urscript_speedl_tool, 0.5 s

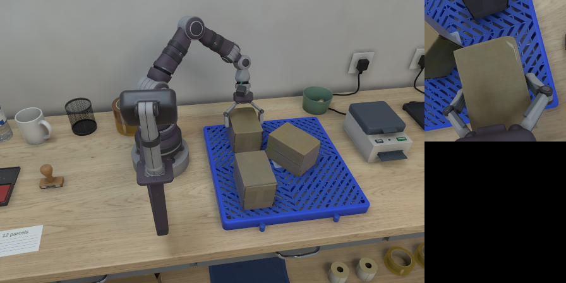R 102 670 849, 6 91 -42, -99 0 -15, 92. Camera 757, 0 66 76, 100 -1 0

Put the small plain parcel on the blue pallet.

speedl(in_tool([0.039, 0.021, -0.169, 0.05, 0.09, -0.11]), a=5)
rq_move(0)
